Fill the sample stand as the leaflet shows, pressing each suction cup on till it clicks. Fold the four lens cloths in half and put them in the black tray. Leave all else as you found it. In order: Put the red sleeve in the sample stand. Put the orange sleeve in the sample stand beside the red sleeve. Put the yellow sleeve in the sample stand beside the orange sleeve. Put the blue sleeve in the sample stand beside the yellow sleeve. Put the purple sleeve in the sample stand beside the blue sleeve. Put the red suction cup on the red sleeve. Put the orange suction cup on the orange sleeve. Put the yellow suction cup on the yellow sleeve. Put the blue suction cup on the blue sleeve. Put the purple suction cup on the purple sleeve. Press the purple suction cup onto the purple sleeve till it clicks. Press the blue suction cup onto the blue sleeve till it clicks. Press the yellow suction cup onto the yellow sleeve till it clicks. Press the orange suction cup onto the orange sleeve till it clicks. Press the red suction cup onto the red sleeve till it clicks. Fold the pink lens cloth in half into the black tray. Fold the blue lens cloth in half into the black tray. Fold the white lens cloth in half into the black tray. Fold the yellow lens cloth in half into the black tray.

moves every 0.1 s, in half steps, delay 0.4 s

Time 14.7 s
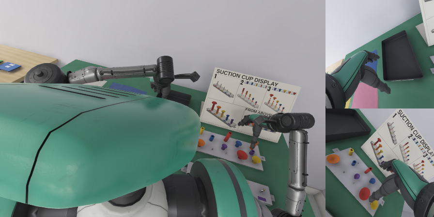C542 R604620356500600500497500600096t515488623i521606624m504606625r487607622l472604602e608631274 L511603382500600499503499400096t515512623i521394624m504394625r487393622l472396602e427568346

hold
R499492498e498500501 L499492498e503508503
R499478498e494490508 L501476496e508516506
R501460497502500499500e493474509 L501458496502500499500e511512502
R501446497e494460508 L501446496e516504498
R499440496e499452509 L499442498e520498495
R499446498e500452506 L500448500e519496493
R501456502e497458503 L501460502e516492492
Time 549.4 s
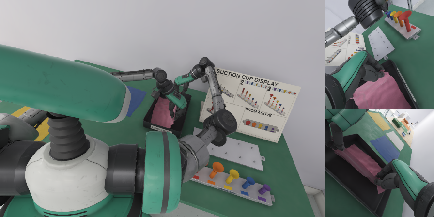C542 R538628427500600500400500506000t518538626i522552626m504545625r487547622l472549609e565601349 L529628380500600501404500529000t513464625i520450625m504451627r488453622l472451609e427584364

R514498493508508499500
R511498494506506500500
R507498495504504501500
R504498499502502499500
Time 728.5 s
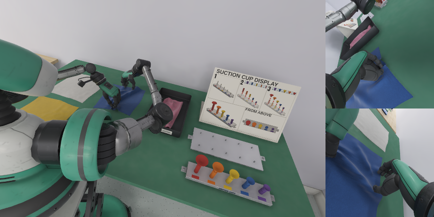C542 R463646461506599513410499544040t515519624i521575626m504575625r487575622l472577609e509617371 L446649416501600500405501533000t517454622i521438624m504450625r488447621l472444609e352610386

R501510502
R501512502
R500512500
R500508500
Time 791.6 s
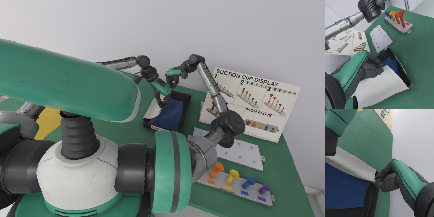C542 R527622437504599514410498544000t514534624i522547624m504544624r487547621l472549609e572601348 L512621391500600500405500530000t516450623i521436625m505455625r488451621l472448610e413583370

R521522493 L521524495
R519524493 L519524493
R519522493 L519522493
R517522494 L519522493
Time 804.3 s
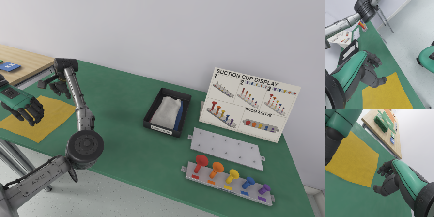C542 R396623401505599515410498544040t515520624i521574625m504574625r488575621l472577609e452601316 L380623356500600500405500530040t515481624i521426625m504425625r487425621l472423609e285585327

R445526526 L445526526498502501500e475516494
R455526524 L455526522
R467528520 L464528517
R477528514 L475528513
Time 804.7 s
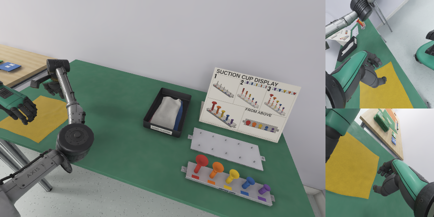C542 R384628407506599514410499544040t515520624i521574625m504574625r488575621l472577609e443602322 L368628362500600500405500531040t515481624i521426625m504425625r487425621l472423609e278588326

R482530510 L482530510
R486530509500500500500 L486530509
R486528509 L488528508
R490520508 L489522506
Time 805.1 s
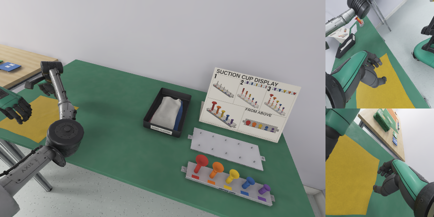C542 R375634412506599514410499544040t515520624i521574625m504574625r488575621l472577609e434604326 L359634366500600499405501532040t515481624i521426625m504425625r487425621l472423609e273591325

R492512503 L492514503
R496506501
hold
hold
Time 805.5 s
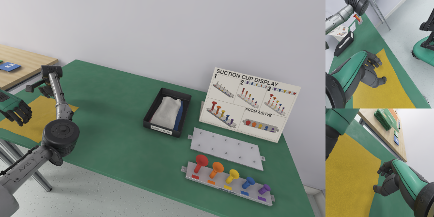C542 R372640414506599513410499544040t515520624i521574625m504574625r488575621l472577609e430606327 L355640368500600499405500532040t515481624i521426625m504425625r487425621l472423609e272595324

L500500500
R501498497
hold
hold
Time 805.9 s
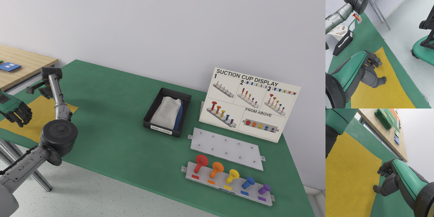C542 R370642415506599514410499544040t515520624i521574625m504574625r488575621l472577609e428606327 L354642369500600499405500532040t515481624i521426625m504425625r487425621l472423609e271596324

hold
R500502500 L502502499
R502504499 L502504499
R502510499 L504510499503500501500
R504512499 L503514497
R505514496500502500500 L505516496
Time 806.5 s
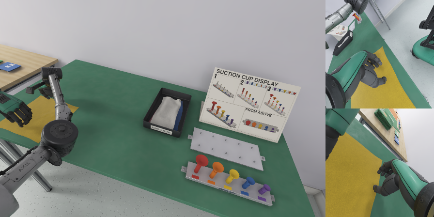C542 R371642415506599514410499544040t515520624i521574625m504574625r488575621l472577609e429606327 L354642369500600499405500532040t515481624i521426625m504425625r487425621l472423609e271596324

R505514496 L505516496
R504512499 L506512498
R502508499 L504508499
Re504494499 Le500494500
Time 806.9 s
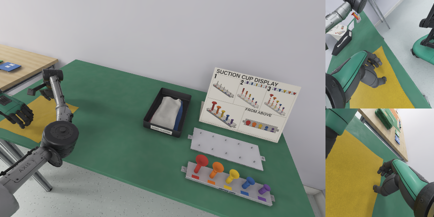C542 R371645415506599514410499544040t515520624i521574625m504574625r488575621l472577609e429607327 L355645369500600500405499532040t515481624i521426625m504425625r487425621l472423609e272596324

hold
hold
hold
hold
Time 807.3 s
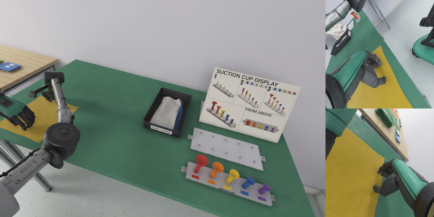C542 R372647414506599514411499545040t515520624i521574625m504574625r488575621l472577609e430609326 L356647368500600500405500532040t515481624i521426625m504425625r487425621l472423609e272598324

R502504499 L500504500
R502506499 L499508498
R501510502 L499510498
R501510502 L500508500
R500510500 L500510500
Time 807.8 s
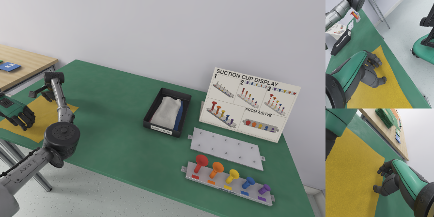C542 R372647414506599514411499545040t515520624i521574625m504574625r488575621l472577609e431608326 L356647368500600500405500532040t515481624i521426625m504425625r487425621l472423609e272597324

R500510500 L500510500
R501512502 L498514501
hold
R501514502
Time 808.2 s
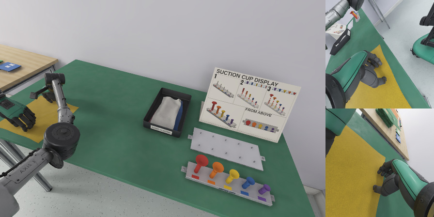C542 R372649415506599514411499545040t515519624i521574625m504574625r488575621l472577609e430608326 L356649368500600500405500532040t515481624i521426625m504425625r487425621l472423609e272598324

L498512501
Ri500500501
Rt500500501 Lt501499501
Ri500501501 Li500499501
R503514501 Lm500500501
hold
Rt501500500
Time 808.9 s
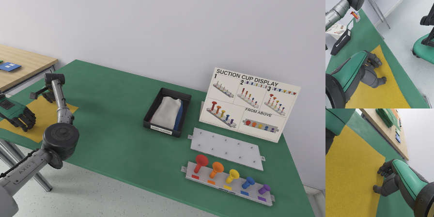C542 R372648415506599514411499545040t515519624i521573625m504574625r488575621l472577609e430609326 L356649368501600501405500532040t514481624i521426625m504426625r487425621l472423609e272598324

hold
Lm500500499
Ri501501500r500499500 Lt502499499
Li500499500
Rt500504500i500496500m500498501r500498500l500498500 L499512503t501495500i500503500m500502501r500503500l500504500
R501514502498500501500t500505500i500494500m500495500r500496500l500496500 Li500505500m500504500r500505500l500506500
Rt500506500r500496500 Lt499496500m500505500r500505500l500506500
Ri500492500m500494500r500496500l500496500 Lt499494500i500506500m500505500r500505500l500505500
R501514502501498502500t500507499i500492499m500495500r500496500l500495500 Li500501499m500505500r500505500l500505500
Rt500507499i500491499m500495500r500496500l500495500 L497512503500500500500t500495500m500505500r500505500l500505500
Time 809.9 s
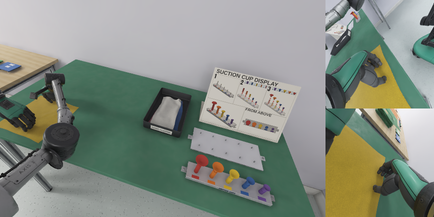C542 R372648415506599514411499545039t515520625i521574626m504573626r488573621l472576609e430609326 L356649368501600501405501532037t516478624i521427625m504427625r487427621l472426609e272598324

Rt500507499i500491499m500495500r500496500l500495500 Lt500494500i500501500m500505500r500505500l500505500
R501514502i500494500m500495500r500496500l500494500 L498514501i500499500m500505500r500505500l500505500
R499514503501500502500i500495500m500495500r500496500l500494500 Lt500494499m500505500r500505500l500505500
Rt501507500i500494500m500495500r500496500l501494500 L501512502t500493499m500505500r500505500l500504500
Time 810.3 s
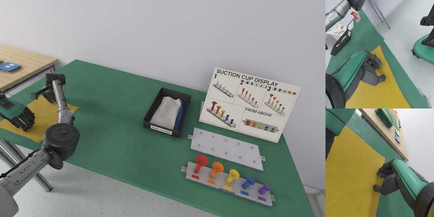C542 R372648414504599514410498544029t515522625i521566626m504566625r488568621l472570610e430609326 L356649368501600501405501532028t515474625i521427625m504433625r487434622l472433609e272598324

Ri500494500m500495500r500496500l501494500 L501512502t500493499m500505500r500505500l500504500
R501514504499500503500t501509500i500493500m500495500r500496500l500494500 L501512502497502499500m500505500r500505500l500504500
R501514504t501511499i500493499m500495500r500496500l500494500 Lt500492499m500505500r500505500l500505500
R501514504501500504500t501512499i500492498m500495500r500496500l500494500 Lm500505500r500505500l500505500
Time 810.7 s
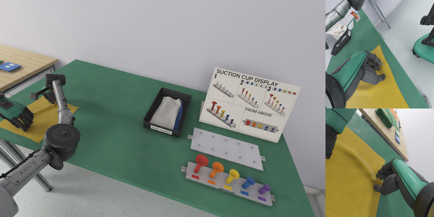C542 R372648414504599515410497544022t514522625i521559626m504560625r488563621l472562610e431609326 L356649368501600501405500532023t515471625i521427625m504440625r487440622l472439609e272598324

Rt501507499m500494500r500496500l500494500 Lt500492499m500505500r500505500l501505500
R499514503m500494499r500496500l500495499 L503512501497500497500t500491499m500505500r500505500l501505500
R497514503t501513498m500499499r500493500 Lt500490499m500505500r500504500l500504500
R498512505t502520495i499495498m500499498r500492500 Lt500489499
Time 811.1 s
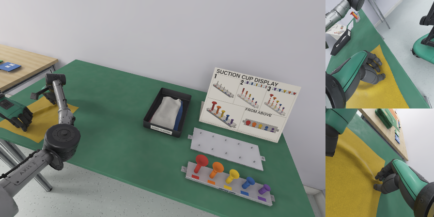C542 R372648414504599515410497544013t514524626i521550626m504553626r488558621l472555610e431609326 L355649368501600501405500532019t515470625i521426625m504446625r487446622l472445609e272598324

Rt503527493i499492497m500498498 Lt500488498l500501500
Rt503524493i499493497m500497499 Lt500490498r500496500l500498500
R499510503 L504512501t501484496i500504500m500502499r500493500l500493500
Ri499493497m501497499 Lt501478493i500507499m500504498
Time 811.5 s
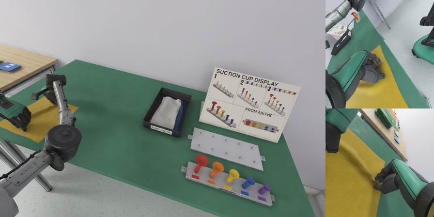C542 R372648414504599515411496545007t514525626i521547624m504548625r488551622l472549609e432610325 L355649368501600500405501532015t515469626i521426625m504452626r487452622l472450609e272599324

Rm501496499 L506512500499500498500t502473490i500509498m500505497r500497500
Rt502521493 L504510499l500499500
Lt501485494
Lt501493497i500502500m501502499
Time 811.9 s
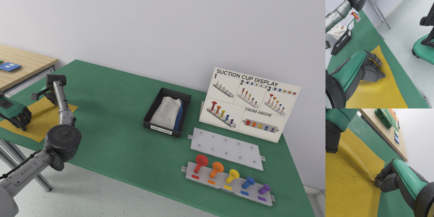C542 R372648414503599515410496544000t514533625i521545624m504548624r488547621l472549609e432610325 L355649368501600500405501532008t515464626i521429625m504454625r487448622l472447609e272599324

Rt502521493m500496498
hold
R498508501 L500502500
R498504501 L500498500t500493497
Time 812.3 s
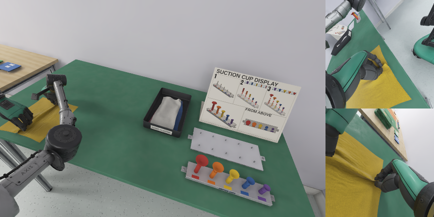C542 R372648414503599515411496544000t515533625i522545624m505547625r488547621l472549609e432610325 L356649368502600500405502532000t516449621i521434624m504456624r487446622l472444609e272599324

R500496500498498501500 L500490500499500503500
R500486500 L500482500
R500478500499500498500 L502476499501498502500
R501472497499500498500t502516496i498495498m500497499 L504474499
R502468495t501511497i498498499m500499499 L503468497498498501500
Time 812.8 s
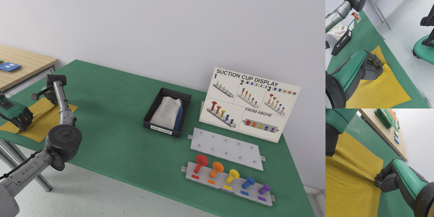C542 R372648414503599515410496544000t515533625i522545624m504547625r488547621l472549609e432610325 L356649368502600500405502532000t517448621i521434624m504456624r487446622l472444609e271599324

R505460496t501512497m500498499 L505462496498498501500
R507452495 L509452495e504474501
R509444495i500496499 L511442494e507468502
R508438493 L511436494e507468502
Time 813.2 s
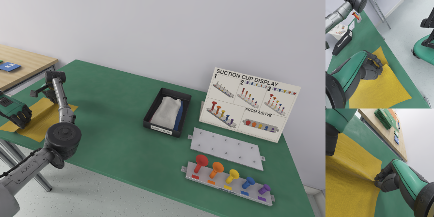C542 R372645414504599514410497544000t515533625i522545624m504547625r488547621l472549609e431608326 L356645368501600500405500531000t517447620i521433624m504456624r487446622l472444609e272597324

R508438493 L512438492e510472503
R512440492 L516438490
R518440491499500498500 L519438489
R527444486 L529442486
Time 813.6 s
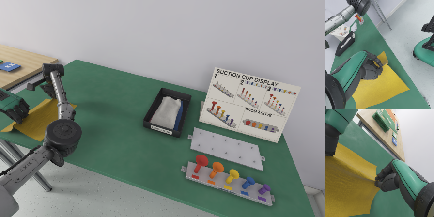C542 R374635414504599514410497544000t514533625i521546624m504548625r488547621l472549609e433604326 L358635367500600500405500530000t517447620i521433624m504456624r487446622l472444609e273592324

R535448484 L538446482
R538452482 L542452481
R538456482 L540454482
R530466487 L531464485e522476501
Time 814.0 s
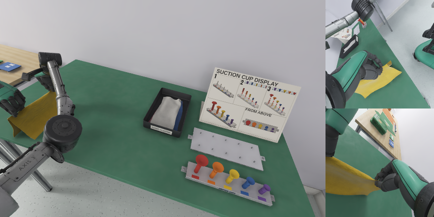C542 R376622412504599514410497544000t514534625i522547625m504548625r488547621l472549609e434599326 L361622366500600499405500530000t517447620i521433624m504456624r487446622l472444609e275586325

R518478491 L519478489
R507490495 L507490495
hold
L500500500
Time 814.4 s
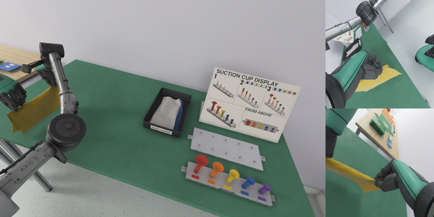C542 R384612408504599514410497544000t514534625i522547625m504548625r488547621l472549609e439595324 L369612362500600499405500530000t517447620i521433624m504456624r487446622l472444609e281582326

hold
hold
hold
hold
